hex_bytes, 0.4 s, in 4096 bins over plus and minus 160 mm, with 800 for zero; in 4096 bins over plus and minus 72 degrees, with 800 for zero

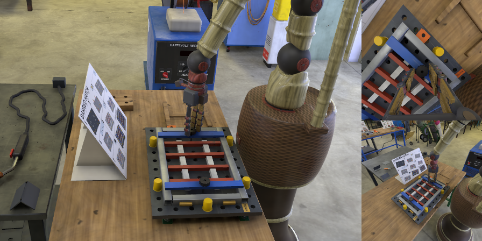R 103 828 1304, 0 100 0, 60 0 80, 43. Base. Camera 933, 4 52 85, 100 -7 0

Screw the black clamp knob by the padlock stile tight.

7F68067FA8087FF414AD1800800800
